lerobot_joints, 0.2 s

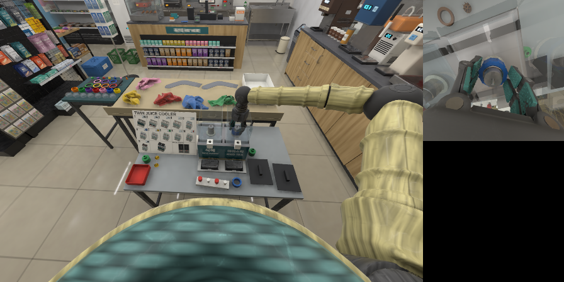R joints 97 39 69 102 -88 -73 97, 747 -141 222, 0 0 -100, -59 -81 0, 56. Torso joints 720. Base. Head 1 50. Camera 127 1 844, 64 2 -77, 3 -100 0
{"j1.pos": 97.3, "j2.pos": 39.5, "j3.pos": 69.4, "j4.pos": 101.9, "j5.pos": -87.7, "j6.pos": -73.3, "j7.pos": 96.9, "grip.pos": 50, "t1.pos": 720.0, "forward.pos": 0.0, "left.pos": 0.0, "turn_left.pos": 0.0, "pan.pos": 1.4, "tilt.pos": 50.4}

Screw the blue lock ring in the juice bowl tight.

{"j1.pos": 97.5, "j2.pos": 39.3, "j3.pos": 69.2, "j4.pos": 101.8, "j5.pos": -87.3, "j6.pos": -73.2, "j7.pos": 121.4, "grip.pos": 41, "t1.pos": 720.0, "forward.pos": 0.0, "left.pos": 0.0, "turn_left.pos": 0.0, "pan.pos": 1.4, "tilt.pos": 50.4}
